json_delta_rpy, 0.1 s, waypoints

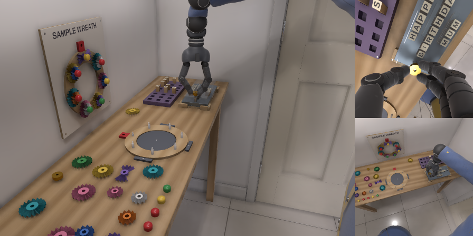R 760 -380 77, -6 8 -100, -77 -63 -1, 15, tips 0 -20 176, 15 19 178, -15 17 178. Base. Camera 218 540 478, 51 -74 -45, -83 -56 0

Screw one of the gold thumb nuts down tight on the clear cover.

{"arm": {"position": {"x": 0.2, "y": -0.9, "z": 0.5}, "rotation": {"roll": 0.0, "pitch": 0.1, "yaw": -22.9}, "grip": 0.01, "thumb": {"thumb_x": 0.0, "thumb_y": 8.5, "thumb_z": -2.9}, "index": {"index_x": 0.0, "index_y": -6.6, "index_z": -1.8}, "middle": {"middle_x": 0.0, "middle_y": -5.3, "middle_z": -1.7}}, "base": {"forward": 0.1, "left": 0.0, "turn_left": 0.0}}
